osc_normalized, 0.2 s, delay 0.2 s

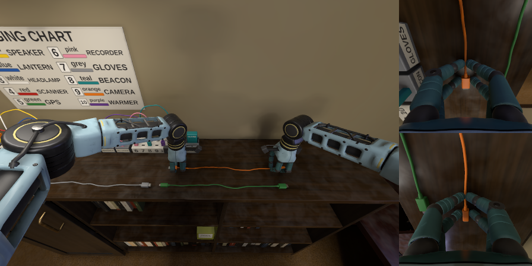R 524 -319 15, 0 -1 -100, 100 0 0, 0, tips 19 -8 131, 19 7 131, -19 14 131, -19 -14 131. L 526 83 15, 0 0 -100, -100 2 0, 0, tips 19 8 131, 19 -9 131, -19 -15 131, -19 16 131. Base. Head 0 43. Camera 136 -1 572, 73 0 -68, 0 -100 0

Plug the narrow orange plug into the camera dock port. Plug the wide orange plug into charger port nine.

[0.000, 0.000, 0.000, 0.000, 0.000, 0.000, 0.99, 0.000, 0.021, 0.001, 0.000, -0.017, 0.001, 0.000, 0.007, 0.005, 0.000, 0.000, 0.000, 0.000, 0.000, 0.000, 0.000, 0.000, 0.000, 1.00, 0.000, -0.018, -0.002, 0.000, 0.015, -0.002, 0.000, 0.000, 0.000, 0.000, 0.000, 0.000, 0.000, 0.000, 0.000, 0.000, 0.000]
